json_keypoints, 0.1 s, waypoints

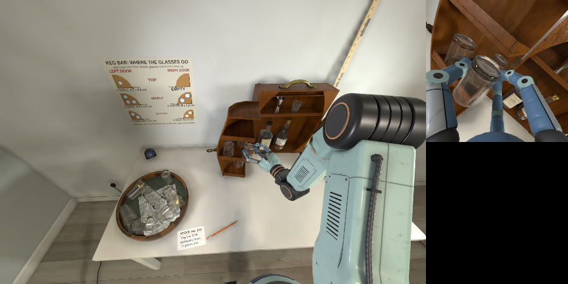R 549 -29 271, 94 33 -9, 34 -94 10, 36, tips 0 -57 147, 8 6 148, -8 6 148. Base. Head -3 43. Camera 53 206 784, 73 -4 -68, -5 -100 0
{"arm": {"points": [436.5, -68.3, 281.5, 540.0, -2.7, 268.5, 558.8, -54.8, 274.0], "thumb": [0.0, -57.2, 147.4], "index": [8.3, 6.2, 147.8], "middle": [-8.1, 5.8, 147.7]}, "base": [0.0, 0.0, 0.000], "head": [-0.050, 0.749]}

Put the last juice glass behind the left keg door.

{"arm": {"points": [477.1, -53.6, 281.2, 582.6, 6.2, 270.6, 596.8, -32.5, 274.4], "thumb": [0.0, -32.4, 145.2], "index": [0.9, -8.5, 140.3], "middle": [0.3, -6.2, 140.9]}, "base": [-0.1, 0.2, 0.000], "head": [-0.053, 0.752]}
